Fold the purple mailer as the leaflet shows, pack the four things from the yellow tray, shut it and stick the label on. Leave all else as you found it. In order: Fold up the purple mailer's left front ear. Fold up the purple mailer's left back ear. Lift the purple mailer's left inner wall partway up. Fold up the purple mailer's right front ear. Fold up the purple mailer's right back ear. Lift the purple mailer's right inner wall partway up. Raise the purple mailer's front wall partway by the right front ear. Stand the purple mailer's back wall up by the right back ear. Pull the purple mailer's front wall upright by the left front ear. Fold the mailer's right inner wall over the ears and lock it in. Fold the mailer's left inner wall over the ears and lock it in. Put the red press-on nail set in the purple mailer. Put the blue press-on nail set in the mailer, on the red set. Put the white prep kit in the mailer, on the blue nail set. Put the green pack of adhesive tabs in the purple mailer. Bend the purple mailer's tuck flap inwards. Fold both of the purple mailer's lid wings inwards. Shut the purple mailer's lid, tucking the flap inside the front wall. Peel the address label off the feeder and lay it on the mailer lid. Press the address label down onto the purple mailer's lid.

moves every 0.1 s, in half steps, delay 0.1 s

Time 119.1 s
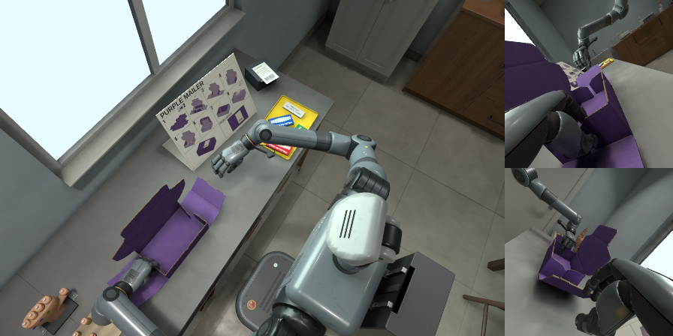C564 R489783376464590475427456448029t517524623i526569624m506570624r485571621e607742384 L431799291520593532465537414000t518460623i524447625m506455564r486457556e484750212

R482550483t500499500i500501500
R484540486
R486530491
R491518495
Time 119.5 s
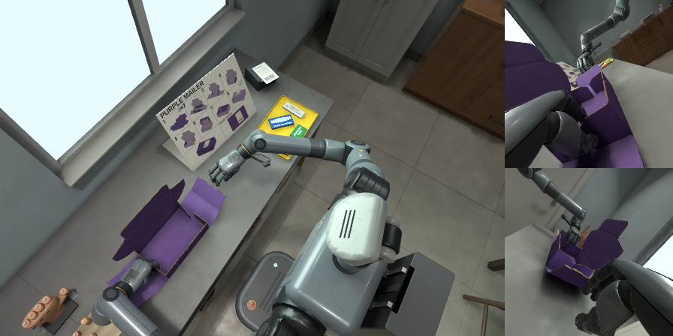C564 R486792372464590475427456448031t517523623i526570625m506570625r485571621e604746382 L431799291520593532465537414000t518460623i524447625m506455564r486457556e484750212

hold
hold
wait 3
R495502502
hold
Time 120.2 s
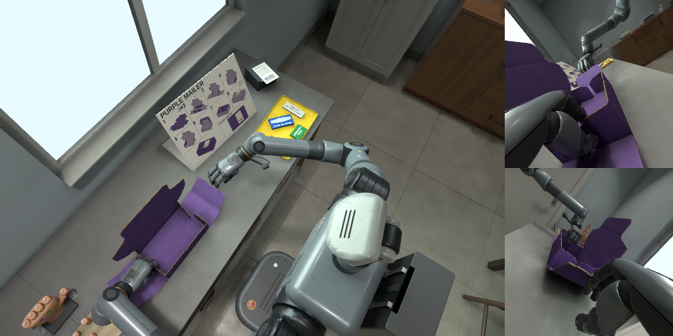C564 R486793372464590475427456448031t517523623i526570625m506570625r485571621e604746382 L431799291520593532465537414000t518460623i524447625m506455564r486457556e484750212

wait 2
R480484485498498499500
R467468468498496499500
R464464462500492500500
R464464462500488500500
